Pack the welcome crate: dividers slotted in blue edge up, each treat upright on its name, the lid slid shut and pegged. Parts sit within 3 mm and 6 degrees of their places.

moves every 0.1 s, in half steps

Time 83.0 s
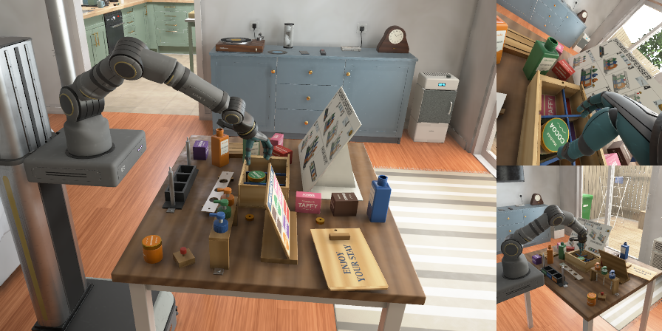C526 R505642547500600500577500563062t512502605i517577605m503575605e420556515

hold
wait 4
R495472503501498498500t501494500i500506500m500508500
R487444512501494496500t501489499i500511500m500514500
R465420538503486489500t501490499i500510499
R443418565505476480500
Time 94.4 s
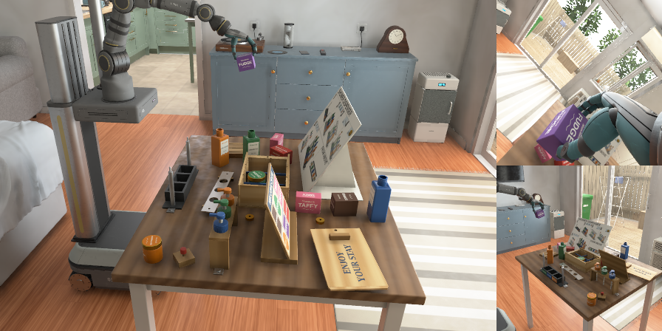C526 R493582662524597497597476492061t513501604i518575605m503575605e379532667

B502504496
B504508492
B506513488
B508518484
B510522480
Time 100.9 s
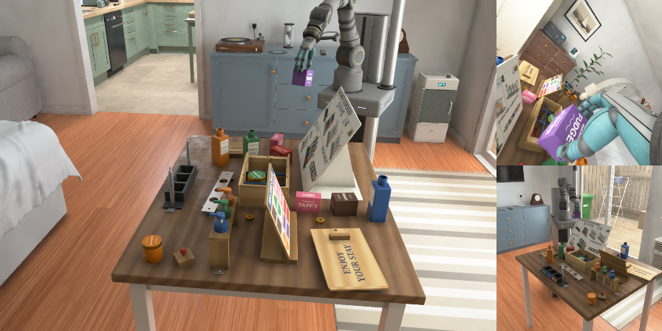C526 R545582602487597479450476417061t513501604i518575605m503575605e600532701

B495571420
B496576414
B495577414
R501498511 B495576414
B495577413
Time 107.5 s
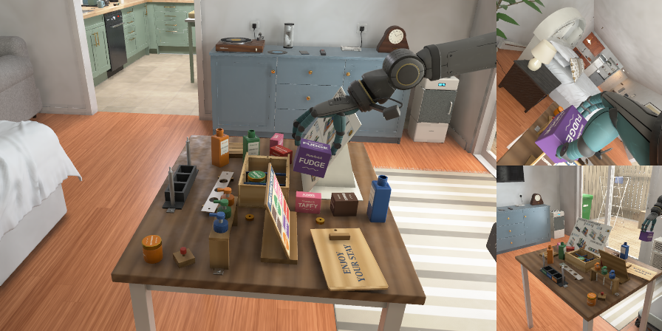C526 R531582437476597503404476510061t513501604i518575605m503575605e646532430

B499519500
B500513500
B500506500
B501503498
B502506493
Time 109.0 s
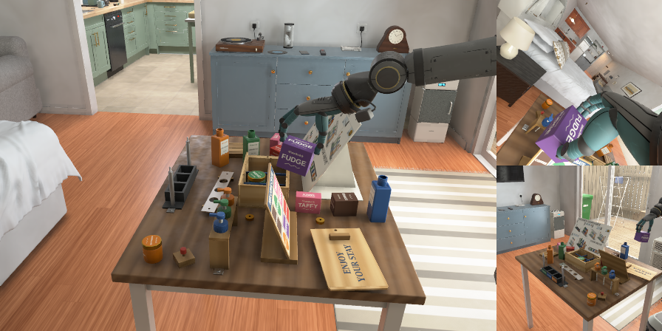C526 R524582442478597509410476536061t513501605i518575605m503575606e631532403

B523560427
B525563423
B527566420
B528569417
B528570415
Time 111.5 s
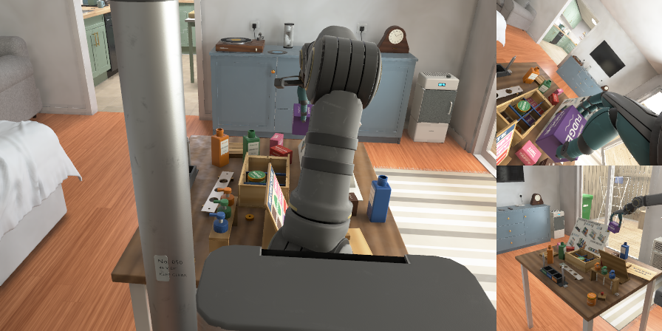C526 R533582496503597524508476597061t513501605i518575605m503575606e528532382

B504512485
B502506492
B504506498
B513513500
B524524501
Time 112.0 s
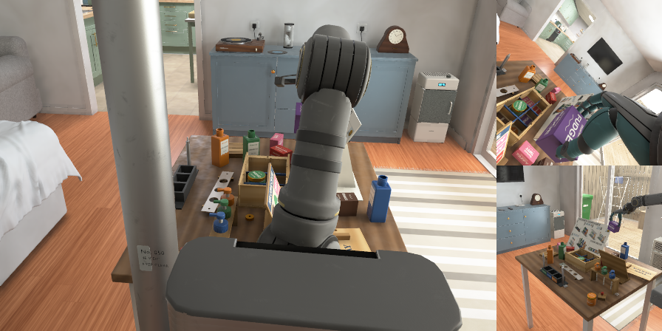C526 R533582498503597524511475596061t513501605i518575605m503575606e524532385

B533533500
B536537500
B534534500
B525526500
B513513500
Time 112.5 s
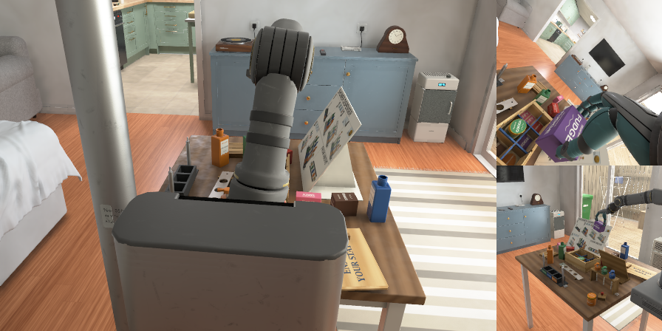C526 R517583518504597524511476596061t513501605i518575605m503575606e509532403

hold
hold
hold
hold
hold
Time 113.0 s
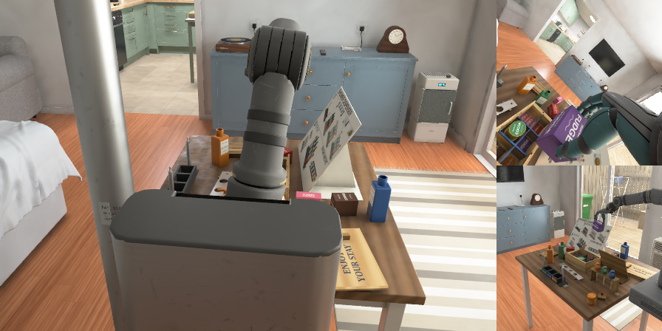C526 R517582518503597524511476596061t513501605i518575605m503575606e509532403

hold
Rt499506500m501498500
B502493501
B506479503
B510463505
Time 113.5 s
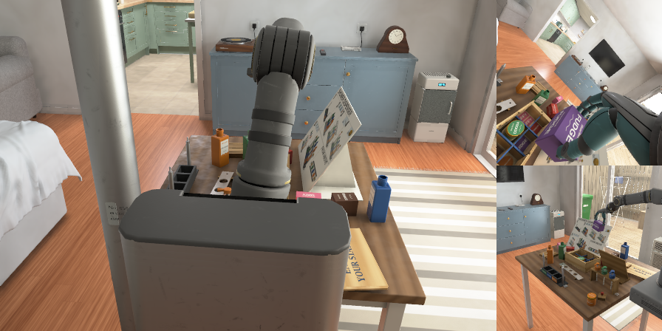C526 R520582518504597524510476596061t513501605i518575605m504575606e512532404

B513453505
B513451506
B512458505
B508472504
hold
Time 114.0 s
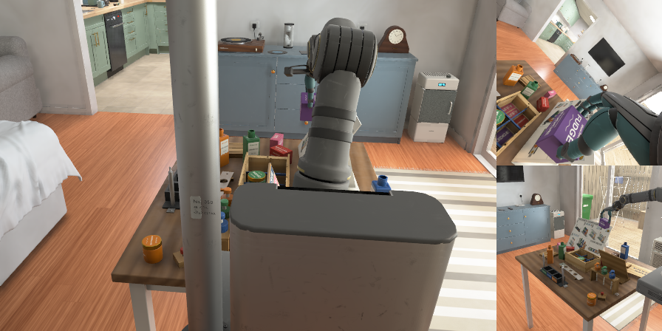C526 R540583523502597524509476597061t512501605i518575605m504575606e533532408

hold
Rt501506501i499496501
hold
hold
hold
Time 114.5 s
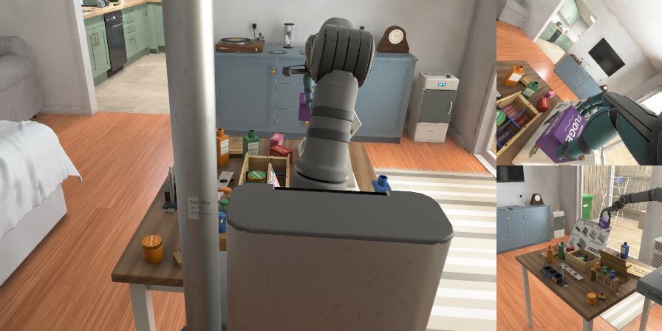C526 R539582522503597524509476597061t513501605i517575606m504575606e533532408

hold
R487498520504500501500
R470498543508500500500
R448498577502500501500
R433500600493500504500
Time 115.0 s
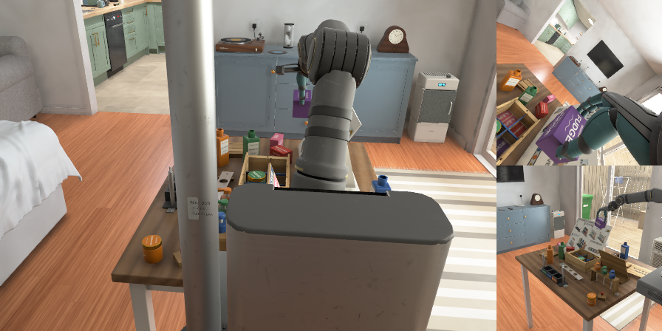C526 R534582530502597526509474596061t513501605i517575606m504575606e533534412

R435510599476500504500
R444522587466502505500
R460546562462502504500
R472574544468502502500
R484596527478500502500
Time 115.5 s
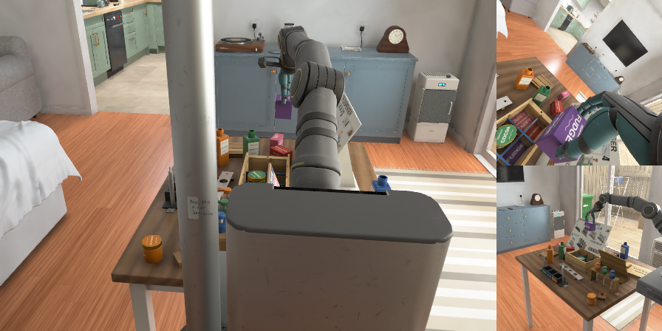C526 R524591544499600503510497599061t513501605i517575606m504575606e530553437

R491606515
R498602507
R500594502
R502586500500500500500
R502582500
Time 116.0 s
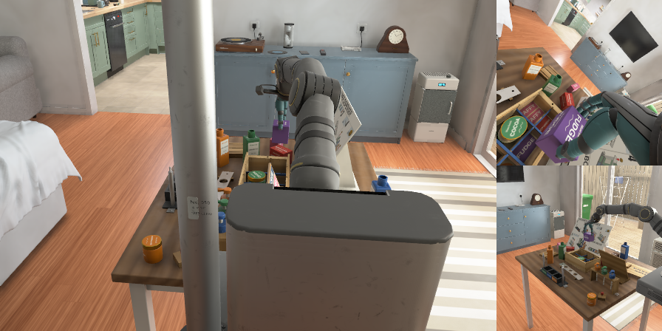C526 R523611546499600500510500600061t513501605i517575606m504575606e530559441

R502582500
R502582500
R502582500
R500580500
R500576500
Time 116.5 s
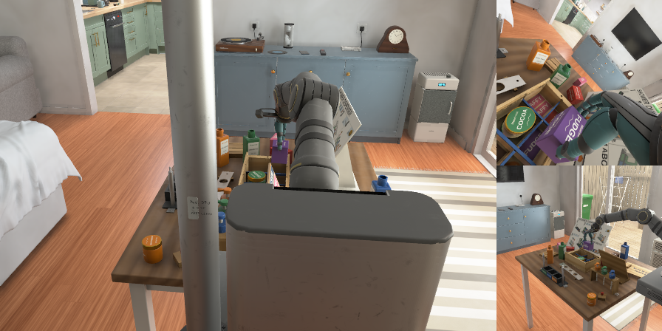C526 R523629546499600500510500600061t513501605i517575606m504575606e530562443

R500568500
R500550498
R501528498
hold
hold
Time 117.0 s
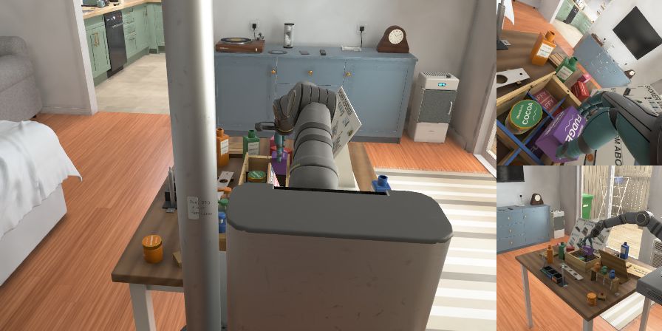C526 R523637546499600500510500600061t513501605i517575606m504575606e530565445

hold
hold
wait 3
R496498499505498497500
R489500499509498494500t500506500i501497500m499498500
R489506497509498494500
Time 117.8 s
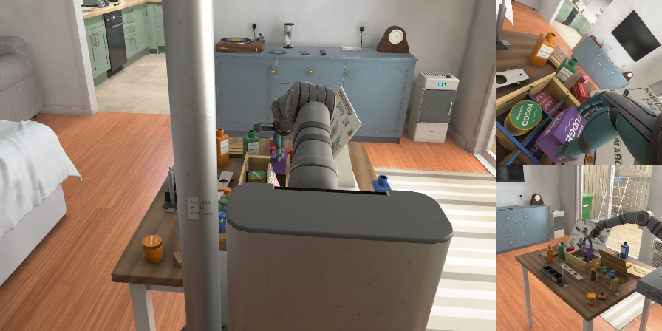C526 R522637546501600503509497600061t513501605i518575606m504575606e529564445

R493514498505498497500
R500520498
R502524500
R504524499
R506522499
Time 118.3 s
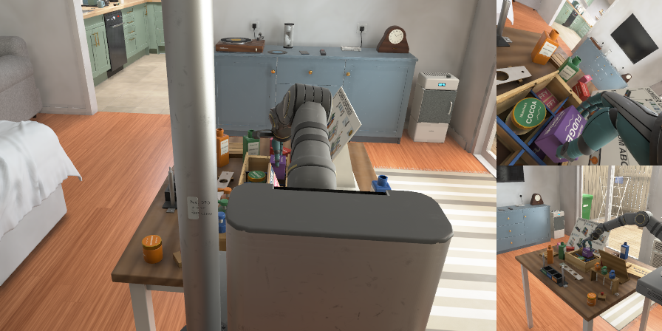C526 R522641546502600505508495600061t513501605i518575606m503575606e527565445

R506520499
R506520499
R504520499
R502520500
R500528500
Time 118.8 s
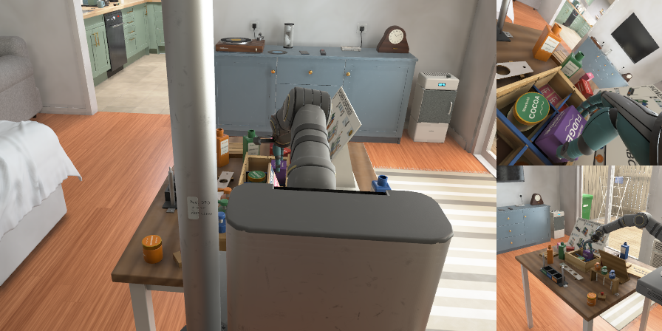C526 R522646546502600504508495600061t513501605i518575606m503575606e528567446

R500536500
R498542500
R500542500
R500536498
R501530498
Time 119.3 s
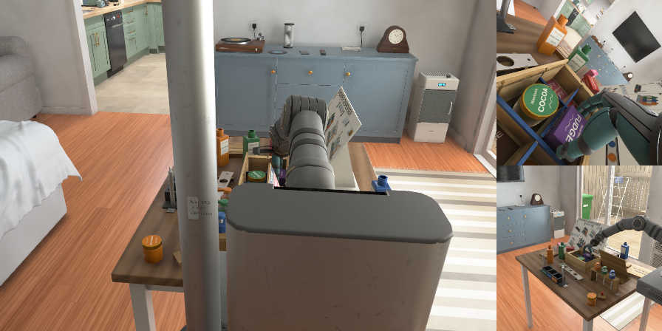C526 R522654546502600504508495600061t513501605i518575606m503575606e526572448

hold
hold
hold
hold
Rt499498500i500503500m500503500
Rt499500501m500504500
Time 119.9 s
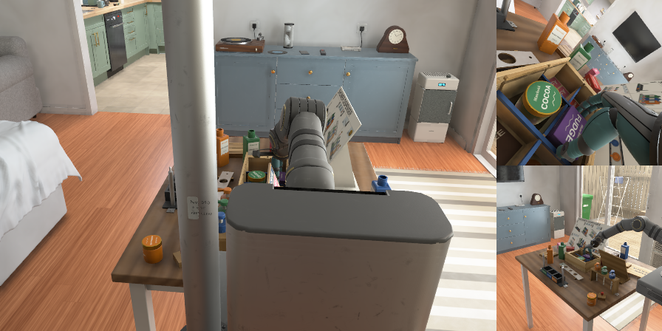C526 R522656546502600504508495600062t513501605i518576606m503576606e526573448

Ri500504500m500504500
R502500500t499499500m500501500
Rt500498499i500501500m500499500
Ri500499500
R500500500t500498500i500499500
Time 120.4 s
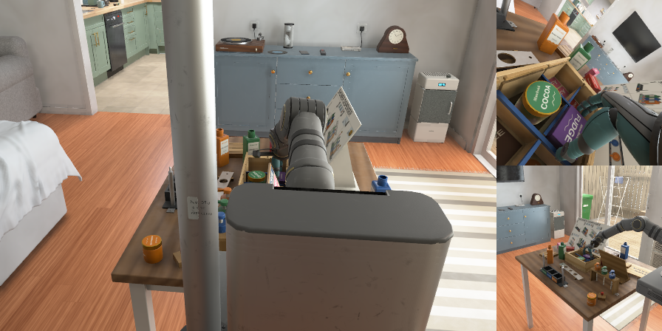C526 R522656546502600504508495600067t512499605i518579606m503578606e526573448

Rt500498500
hold
Rm500501500
hold
Ri500501500
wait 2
R502482500
R502464500
R502442500
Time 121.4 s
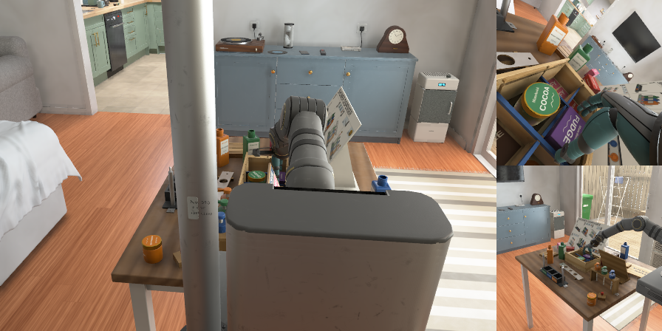C526 R522654546502600505508495600069t512497605i518579606m503579606e526572448

R501432498
R500436500
R502448500
R500468500
hold
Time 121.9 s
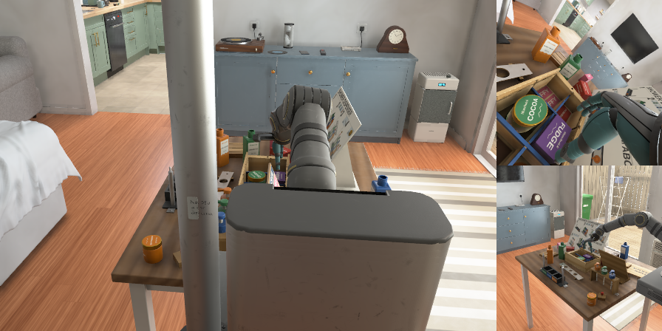C526 R522643546502600505508495600069t512497605i518579606m503579606e527566445

hold
R502498500
R502498500
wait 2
R497470497i500502500m500503500
R491442490502496501500e512464481
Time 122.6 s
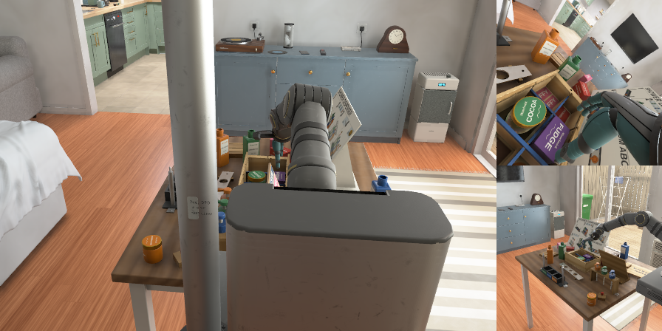C526 R522640545502600505508495600071t512497605i518580606m503580606e527565445

R474410470507486502500e518432458
R453400444511472503500
R427416417515460502500
R408442398519450501500
R394470385521444501500
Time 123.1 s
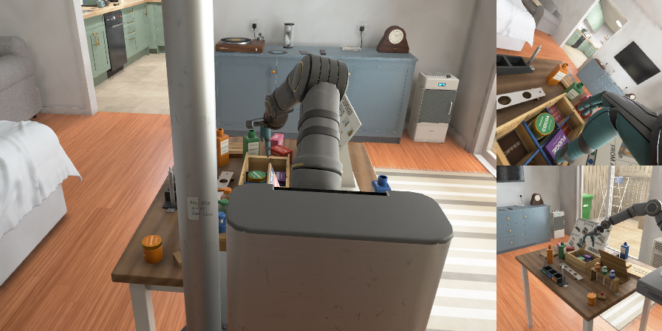C526 R509624532499599514486486598072t512497605i518581606m503582606e530548433

R388488378521440501500
R385496375520440497500
R383500373517440496500
R381502374513440493500
R381502374508438490500
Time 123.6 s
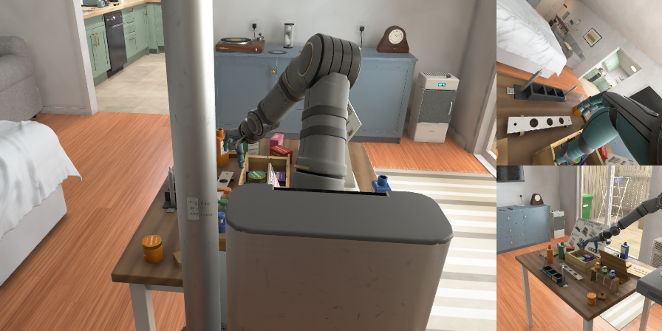C526 R485623508493597525447475581072t512497605i518581606m503582606e531538420

R381502376503438487500
R382502377498438486500
R380502378492438484500
R382500379485440483500
R388498386481442484500
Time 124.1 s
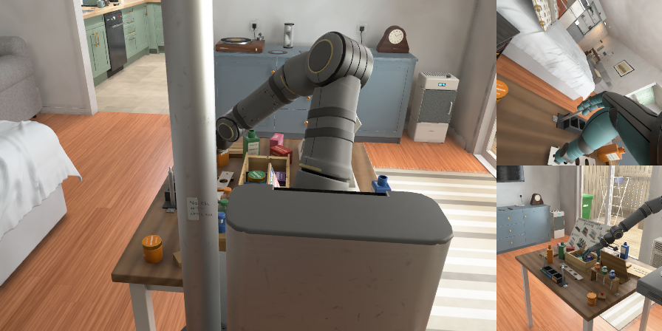C526 R461624483495598519416486552072t512497605i518581606m503582606e535537418

R395500395480446487500
R403514405479450489500
R412532413479454491500e487562580
R425560424482460492500
R439584437484468494500
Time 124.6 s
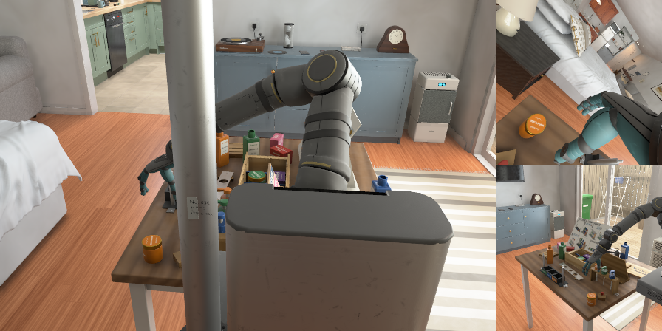C526 R442629464499600504403498522072t512497605i518581606m503582606e535548432

R460604457489478497500
R475610473493486498500
R490600486
R499580494
R502550500
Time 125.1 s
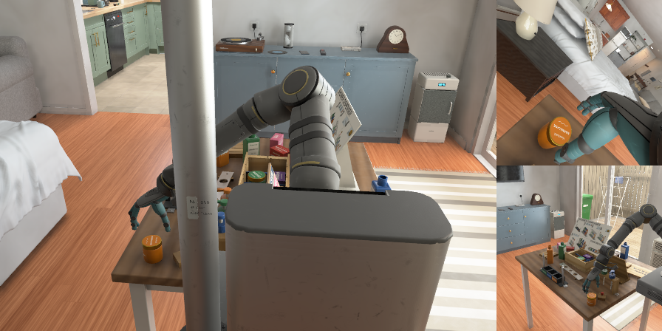C526 R438650459500600500401500514072t512497605i518581606m503582606e526557440

hold
hold
hold
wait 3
R498514499t501503500i500497500m500496500
R493530498
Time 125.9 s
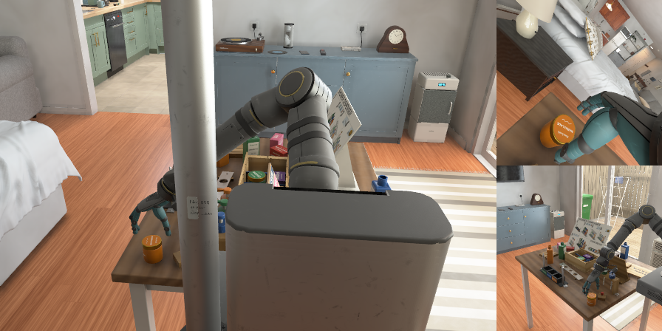C526 R438652459500600500401500514070t512498605i518580606m503581606e524558441

R493544498t500503500i500497500
R496544499t500503499i500497499m500496499
R500532500m500496499
Rt500503500i500496500m500495500
Rt500505500i500494500m500495500
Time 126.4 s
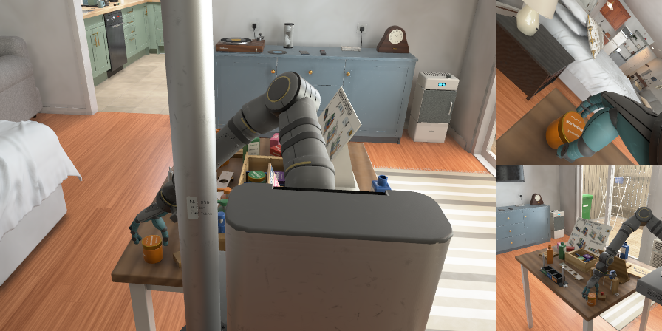C526 R436659459500600500401500514060t513502604i518575605m503574605e519560442

Rt500506500i500494500m500495500
Ri500495500m500495500
Rt500505500i500495500m500495500
Rt500505500i500495500m500495500
Rt500500501i500495500m500495500
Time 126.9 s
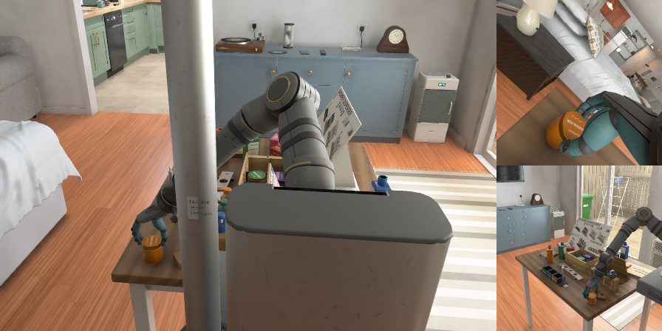C526 R437659459500600500401500514046t513508604i518567605m503566605e519560442

Rt500499500i499500500m500495500
Rt500504500i500498500m501500500
Rt501510499i500497499m500500499
Rt501514499i500493499m500499499
Rm500497499
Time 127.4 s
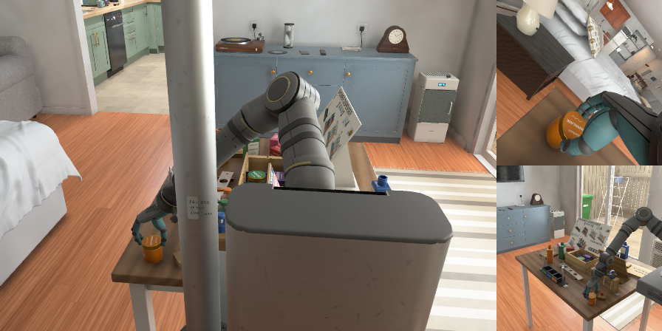C526 R437659459500600500401500514044t513510605i518567605m503566605e519560442

Ri500492500m500495500
Ri500492499
hold
R502484501t500511499m500496499
R502458501t500510499i499494499m500497499
R502424501t500509499
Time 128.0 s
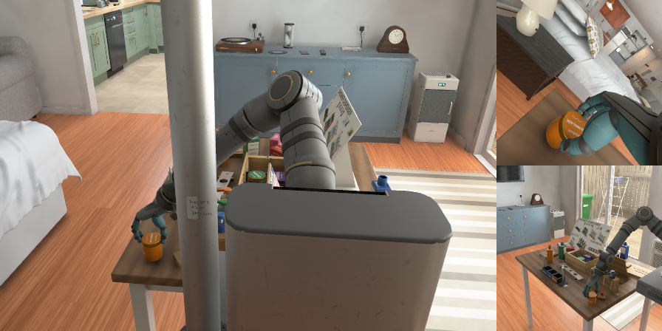C526 R437656459500600500401500515044t513509605i518566605m503565605e520559442

R502392500
R502368500t500509499e560468476
R502354500i500495500
R505348503m500498500
R508344506500502502500t500508500
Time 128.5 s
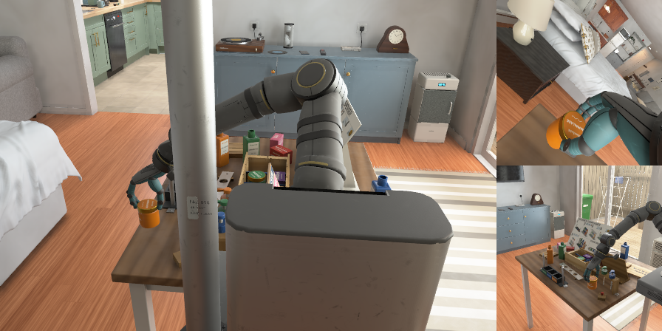C526 R437629459500600500401500515044t513509604i518567605m503566606e531553437

R522350515505506503500
R543358532509512504500m500497499
R570384554514518507500e569474447
R594416575519524510500
R612450589520530513500
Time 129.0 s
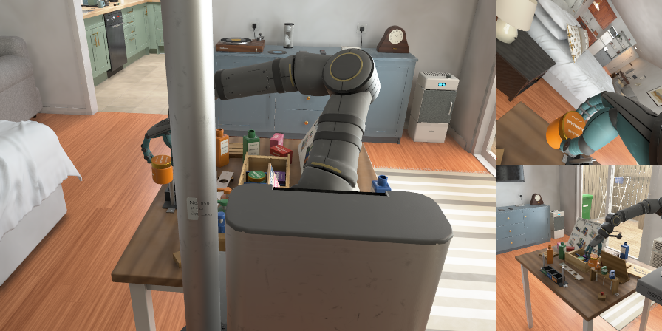C526 R448605469496600509403494525044t512509605i518566605m503565605e543546427

R624476598522534515500
R630492603520536515500
R631498607516536514500
R631500609509536512500
R631500609502536510500
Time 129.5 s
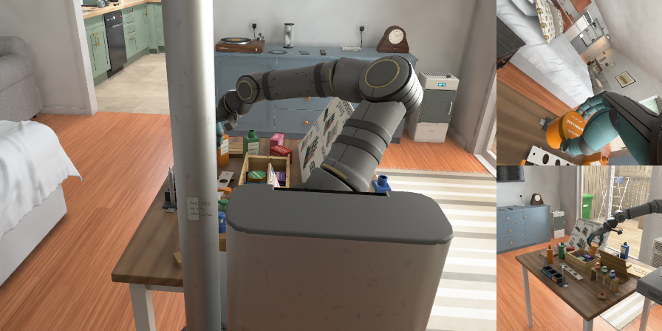C526 R474603490490597522414481547044t512509605i518566605m503565605e558547417

R631500609498536507500
R629498609491536504500
R627500610484536500500
R622500607479534497500e504536540
R615506601476532496500
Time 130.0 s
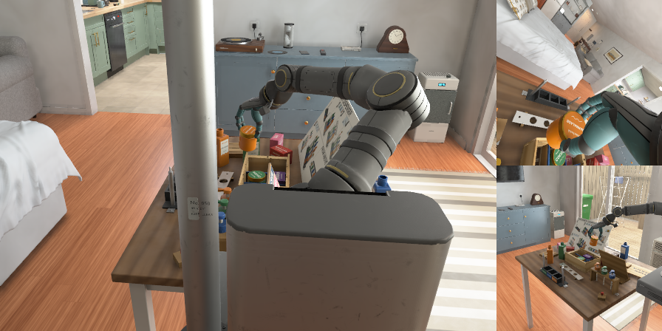C526 R500603512493599515428485568044t512509605i518566605m503565605e563554420

R606516593478530493500
R594536583480528493500
R580558572482524492500
R564582556486520493500
R545602540490514494500
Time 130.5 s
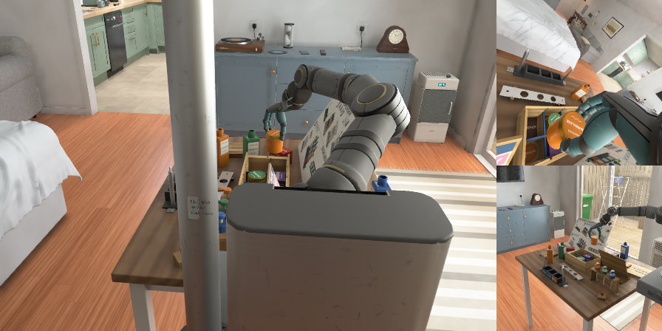C526 R518614527499600502441498581044t512509605i518566605m503565605e560562431

R529610524
R513606511498504499500e507546521
R505594503
R500580500
R500558500
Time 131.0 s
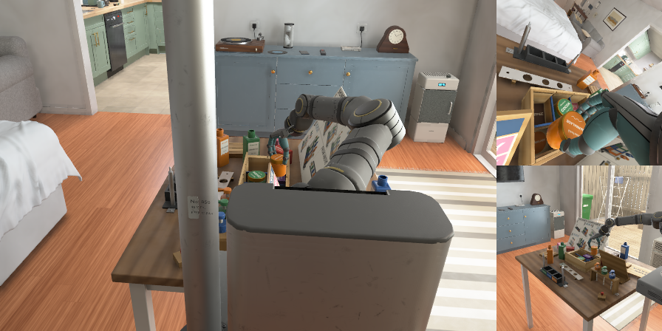C526 R521634529500600500443500582044t512509605i518566605m503565605e560571435

R500532500
hold
R500502500
hold
hold
hold
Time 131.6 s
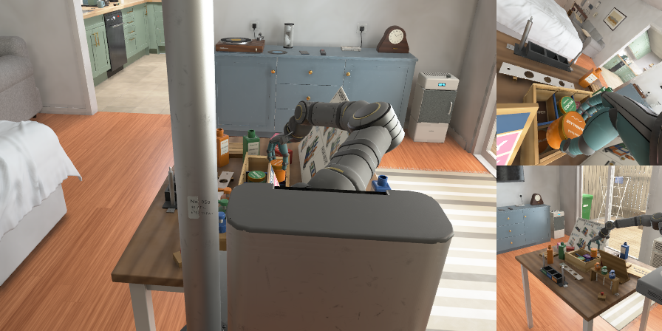C526 R521637529500600500443500582044t512509605i518566605m503565605e560573436

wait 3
R498498500498500500500
R496502501496500501500
R496510501
R498520500
R500524500
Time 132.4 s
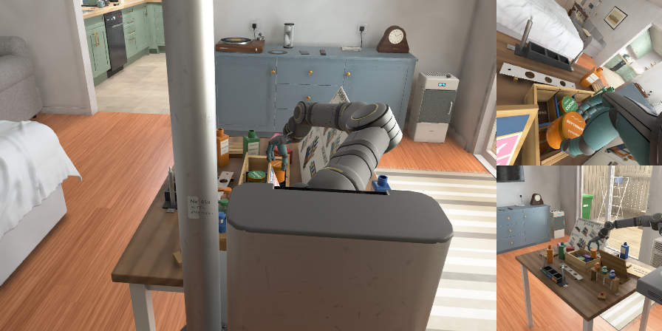C526 R520638529499600498443501582044t512509605i518566605m503565605e560574437

R502526500
R503524497
R505522495
R505520495
R503520497
